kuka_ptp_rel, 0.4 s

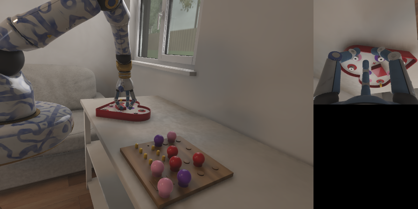R joints 11 50 57 108 -59 50 -51, 464 239 89, 9 4 -100, -60 80 -2, 32, tips 0 -24 146, 20 12 147, -21 12 146. Torso joints 535. Camera 287 -603 352, 36 89 -27, 93 -36 8

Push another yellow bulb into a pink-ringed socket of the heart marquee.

PTP_REL {A1 16.06, A2 -3.97, A3 2.31, A4 9.62, A5 -0.22, A6 -4.50, A7 -9.12}
GRIP(32.3)
SET_torso({t1 -1.1})
